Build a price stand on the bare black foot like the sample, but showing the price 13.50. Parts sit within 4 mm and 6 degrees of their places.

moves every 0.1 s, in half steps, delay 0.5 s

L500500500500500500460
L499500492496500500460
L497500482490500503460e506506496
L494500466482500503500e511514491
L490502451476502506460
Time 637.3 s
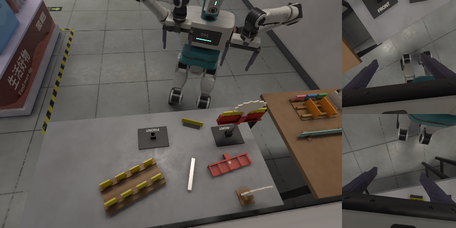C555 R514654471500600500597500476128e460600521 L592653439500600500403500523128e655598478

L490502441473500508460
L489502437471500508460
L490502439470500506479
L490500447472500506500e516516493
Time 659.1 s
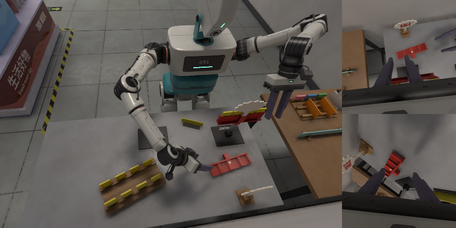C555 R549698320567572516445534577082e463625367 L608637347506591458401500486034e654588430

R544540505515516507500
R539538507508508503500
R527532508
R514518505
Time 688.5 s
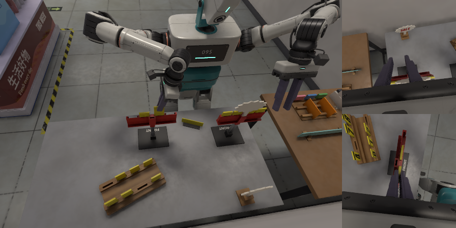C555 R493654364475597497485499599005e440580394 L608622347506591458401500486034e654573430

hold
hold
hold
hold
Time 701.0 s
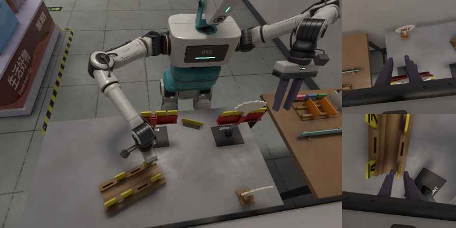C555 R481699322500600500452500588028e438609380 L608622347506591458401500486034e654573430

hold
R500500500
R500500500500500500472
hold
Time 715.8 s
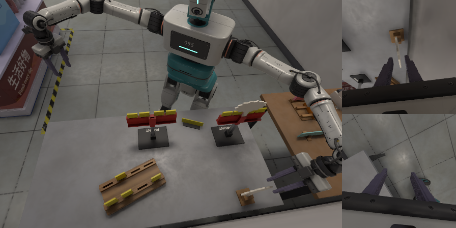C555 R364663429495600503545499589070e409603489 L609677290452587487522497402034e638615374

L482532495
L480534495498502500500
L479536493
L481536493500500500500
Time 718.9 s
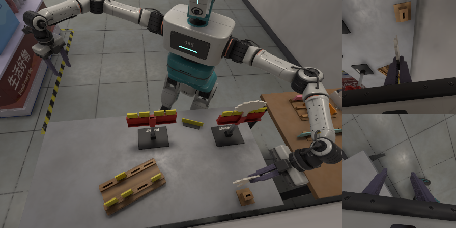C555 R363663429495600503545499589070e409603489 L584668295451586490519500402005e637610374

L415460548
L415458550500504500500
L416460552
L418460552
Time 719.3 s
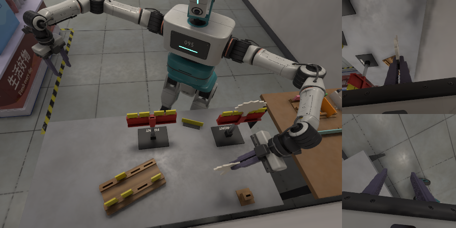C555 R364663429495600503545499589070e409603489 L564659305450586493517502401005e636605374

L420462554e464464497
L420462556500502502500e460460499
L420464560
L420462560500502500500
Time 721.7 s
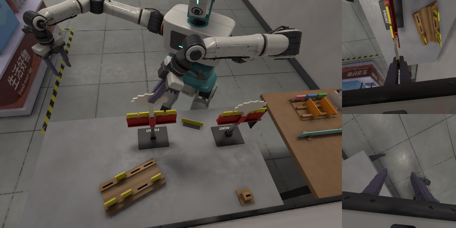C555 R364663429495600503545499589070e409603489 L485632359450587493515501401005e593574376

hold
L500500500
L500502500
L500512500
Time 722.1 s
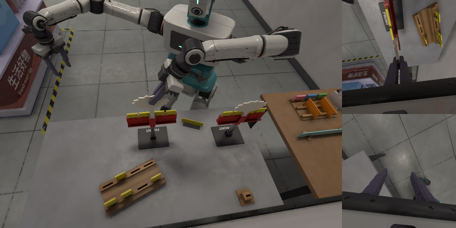C555 R363663429495600503545499589070e409603489 L485636360451587494514500401005e593575376

L500526500
L500534500
L500536500
L502532500
L502524500500500500523
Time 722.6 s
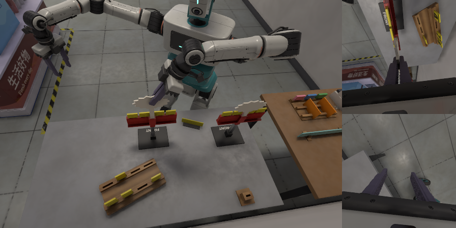C555 R364663429495600503545499589070e409603489 L485636359451587494514500401005e593575376

L500512500
L500504500
hold
hold
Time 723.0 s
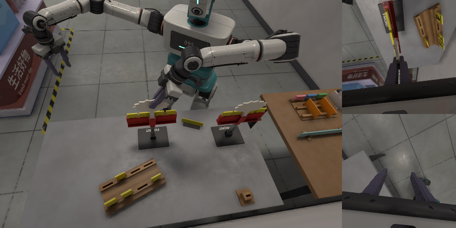C555 R364663429495600503545499589070e409603489 L485643360451587494514500401005e592577374

L500500500
hold
hold
hold
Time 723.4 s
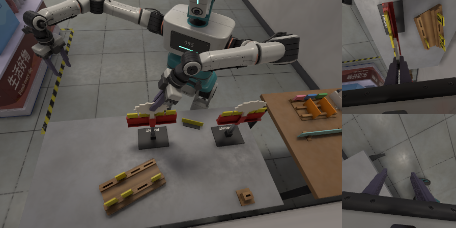C555 R364663429495600503545499589070e409603489 L485646359451587494514500401005e592578374

L510482501
L522460502
L530446506
L534440506500500500540e535480519
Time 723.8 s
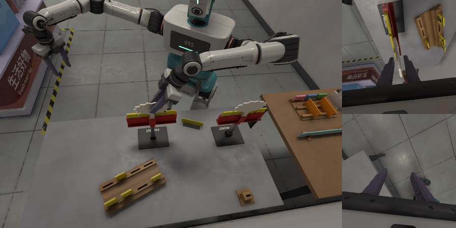C555 R364663429495600503545499589070e409603489 L486646360451587494514500401028e592578374

L538434503500500500540
L542430499500500500540
L549426484500498500540
L552422472500498500534
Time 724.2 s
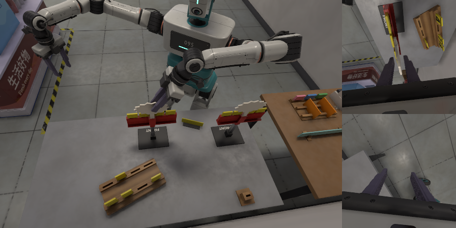C555 R363663429495600503545499589070e409603489 L488642360451587493514500401028e595577374

L554424468
L552430470
L540446475
L527464484500502498500
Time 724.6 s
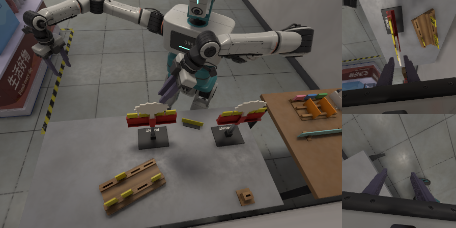C555 R363663429495600503545499589070e409603489 L496627360451587493514500401036e604573378

L513484491
hold
hold
hold
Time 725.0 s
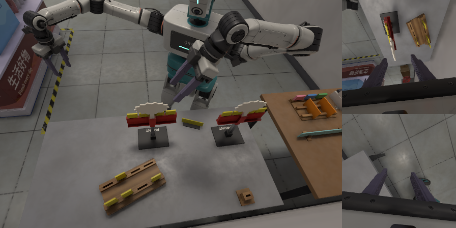C555 R364663429495600503545499589070e409603489 L508611354450587493514500401070e611573380

L500500500
hold
hold
hold
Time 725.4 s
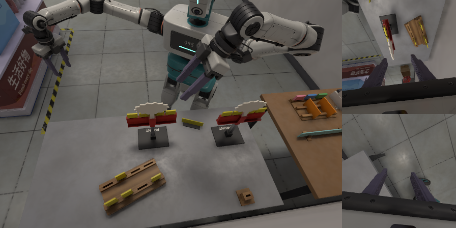C555 R364663429495600503545499589070e409603489 L512606352451587494513500401070e611573381

hold
hold
hold
hold
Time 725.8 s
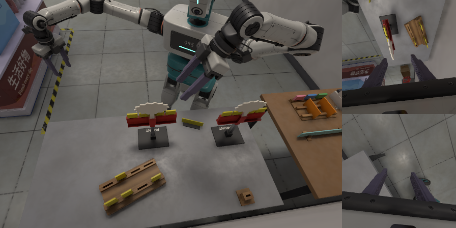C555 R364663429495600503545499589070e409603489 L512606352451587493514500401070e611573381

hold
hold
hold
hold
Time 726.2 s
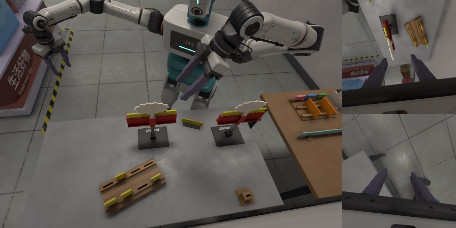C555 R364663429495600503545499589070e409603489 L512606352451587493514500401070e611573381

done
